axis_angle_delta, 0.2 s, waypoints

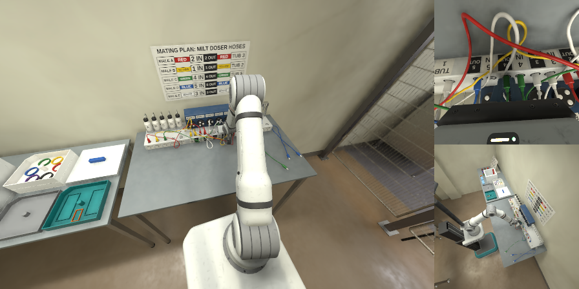R 727 -144 70, 71 -7 -70, 9 100 0, 13. Base. Head -17 47. Camera 1 126 747, 65 -20 -73, -29 -96 0

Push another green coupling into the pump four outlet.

position: 0.0 0.0 -0.1; rotation: 0.24 -0.97 0.02 0.6; gripper: 0.0
base: 0.0 0.0 0.0
head: 0.0 -0.2
